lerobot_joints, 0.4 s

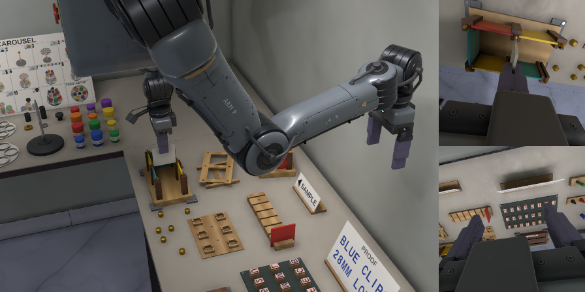R joints 24 -9 -10 79 -14 -105 26, 546 -97 368, 0 0 -100, 0 -100 0, 94. L joints -23 67 -42 98 -24 -29 84, 132 428 141, 0 0 -100, 0 -100 0, 3. Torso joints 752. Base. Camera -82 -958 1035, 23 81 -54, 96 -29 -3
{"right_j1.pos": 23.8, "right_j2.pos": -8.5, "right_j3.pos": -10.1, "right_j4.pos": 79.4, "right_j5.pos": -14.2, "right_j6.pos": -104.8, "right_j7.pos": 26.5, "right_grip.pos": 100, "left_j1.pos": -23.3, "left_j2.pos": 66.5, "left_j3.pos": -41.9, "left_j4.pos": 97.8, "left_j5.pos": -24.3, "left_j6.pos": -28.6, "left_j7.pos": 83.7, "left_grip.pos": 3, "t1.pos": 751.8, "forward.pos": 0.0, "left.pos": 0.0, "turn_left.pos": 0.0}

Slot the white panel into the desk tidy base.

{"right_j1.pos": 23.8, "right_j2.pos": -8.5, "right_j3.pos": -10.1, "right_j4.pos": 79.4, "right_j5.pos": -14.2, "right_j6.pos": -104.8, "right_j7.pos": 26.5, "right_grip.pos": 100, "left_j1.pos": -22.8, "left_j2.pos": 65.5, "left_j3.pos": -42.2, "left_j4.pos": 96.6, "left_j5.pos": -24.2, "left_j6.pos": -28.4, "left_j7.pos": 82.9, "left_grip.pos": 0, "t1.pos": 751.9, "forward.pos": -0.1, "left.pos": -0.1, "turn_left.pos": 0.0}
